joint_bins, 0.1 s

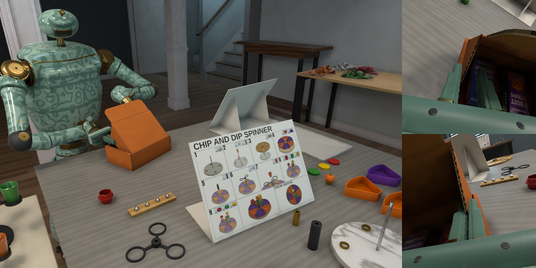R joints 49 26 -90 111 -15 -112 135, 512 -89 108, 100 -10 0, -10 -99 -8, 2. L joints 53 39 -73 134 31 -112 118, 498 131 138, 86 -1 -50, 3 -100 8, 22. Torso joints 272. Base. Camera 1459 -819 617, -51 77 -39, 83 55 -1

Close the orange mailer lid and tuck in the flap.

128 128 128 128 128 128 128 0 139 142 134 135 153 142 110 52 128 128 128 128
